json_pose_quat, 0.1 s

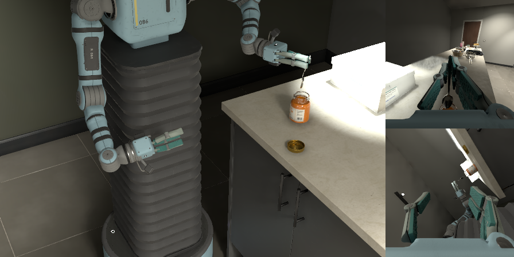R 386 -71 114, 17 97 18, -61 24 -76, 85. L 356 441 238, 92 39 2, 39 -92 6, 7. Camera 1754 -743 1186, -73 39 -57, 47 88 -1
{"right": {"position": [0.386, -0.071, 0.114], "rotation": [0.740, -0.583, 0.269, 0.198], "gripper": 0.085}, "left": {"position": [0.356, 0.441, 0.238], "rotation": [0.121, -0.681, -0.159, -0.705], "gripper": 0.007}}

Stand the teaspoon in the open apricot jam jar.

{"right": {"position": [0.387, -0.071, 0.114]}, "left": {"position": [0.360, 0.447, 0.217], "rotation": [0.106, -0.678, -0.161, -0.709], "gripper": 0.005}}
